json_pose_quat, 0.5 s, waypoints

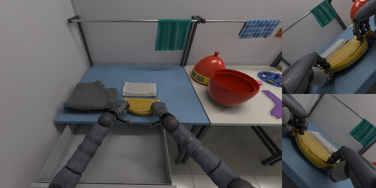R 624 -78 803, 47 11 -87, 85 21 49, 3, tips 15 42 121, 20 60 125, 4 60 125, -13 55 122, -28 56 109. L 637 90 803, 46 -15 -88, -83 27 -48, 3, tips 17 -44 121, 20 -63 126, 4 -62 125, -13 -57 122, -28 -58 109. Base. Head 0 42. Camera 134 0 1392, 74 0 -67, 0 -100 0
{"right": {"position": [0.624, -0.078, 0.803], "rotation": [0.156, 0.596, 0.763, 0.197], "gripper": 0.003, "thumb": [0.015, 0.042, 0.121], "index": [0.020, 0.060, 0.125], "middle": [0.004, 0.060, 0.125], "ring": [-0.013, 0.055, 0.122], "little": [-0.028, 0.056, 0.109]}, "left": {"position": [0.637, 0.090, 0.803], "rotation": [0.145, -0.569, 0.784, -0.202], "gripper": 0.003, "thumb": [0.017, -0.044, 0.121], "index": [0.020, -0.063, 0.126], "middle": [0.004, -0.062, 0.125], "ring": [-0.013, -0.057, 0.122], "little": [-0.028, -0.058, 0.109]}, "base": [0.000, 0.000, 0.000], "head": [0.000, 0.734]}

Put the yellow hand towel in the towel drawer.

{"right": {"position": [0.597, -0.073, 0.851], "rotation": [0.169, 0.592, 0.757, 0.218], "gripper": 0.000, "thumb": [0.019, 0.068, 0.108], "index": [0.020, 0.041, 0.117], "middle": [0.004, 0.050, 0.121], "ring": [-0.013, 0.053, 0.121]}, "left": {"position": [0.609, 0.095, 0.851], "rotation": [0.163, -0.564, 0.779, -0.222], "gripper": 0.000, "thumb": [0.019, -0.068, 0.109], "index": [0.020, -0.042, 0.118], "middle": [0.005, -0.052, 0.121], "ring": [-0.013, -0.055, 0.122]}}
